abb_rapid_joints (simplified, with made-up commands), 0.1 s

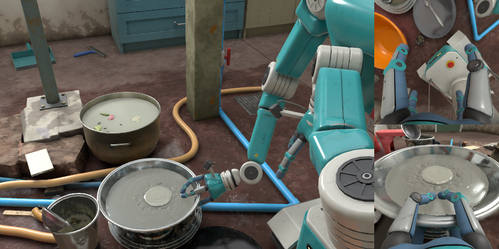R joints 23 34 -50 66 -79 -53 -86, 450 -373 120, 91 -21 -35, -40 -64 -66, 7, tips 0 -10 122, 12 0 123, 0 10 121, -9 0 122. L joints 100 10 -76 117 -108 99 36, 284 -54 442, 0 0 -100, 0 -100 0, 126, tips 0 73 123, 73 0 123, 0 -73 123, -73 0 123. Torso joints 7. Camera 692 385 895, -26 -80 -54, -95 32 -1
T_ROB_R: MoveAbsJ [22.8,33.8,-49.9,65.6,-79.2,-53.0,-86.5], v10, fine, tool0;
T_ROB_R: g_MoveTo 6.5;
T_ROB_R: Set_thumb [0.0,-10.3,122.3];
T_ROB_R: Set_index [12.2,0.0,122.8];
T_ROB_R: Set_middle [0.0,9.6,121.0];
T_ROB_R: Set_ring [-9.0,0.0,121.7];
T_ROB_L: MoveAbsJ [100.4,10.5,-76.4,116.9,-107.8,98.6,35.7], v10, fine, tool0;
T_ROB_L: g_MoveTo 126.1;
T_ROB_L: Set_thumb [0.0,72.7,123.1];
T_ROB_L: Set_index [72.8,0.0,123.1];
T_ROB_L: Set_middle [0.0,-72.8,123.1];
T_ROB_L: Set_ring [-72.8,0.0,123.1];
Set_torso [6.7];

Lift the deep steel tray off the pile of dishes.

T_ROB_R: MoveAbsJ [22.3,34.1,-49.7,66.5,-79.0,-53.1,-87.0], v40, fine, tool0;
T_ROB_R: g_MoveTo 0.0;
T_ROB_R: Set_thumb [0.0,14.7,103.3];
T_ROB_R: Set_index [-23.8,0.0,91.8];
T_ROB_R: Set_middle [0.0,-21.4,94.0];
T_ROB_R: Set_ring [24.0,0.0,92.7];
